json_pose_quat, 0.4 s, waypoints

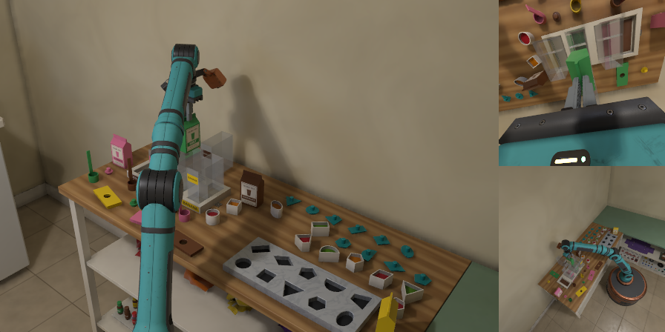R 501 661 304, -1 0 -100, -35 94 0, 6. Base. Camera -208 -942 1103, 45 74 -50, 86 -51 2
{"arm": {"position": [0.501, 0.661, 0.304], "rotation": [0.004, 0.179, -0.984, 0.000], "gripper": 0.006}, "base": [0.000, 0.000, 0.000]}

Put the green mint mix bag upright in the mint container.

{"arm": {"position": [0.504, 0.663, 0.206]}}
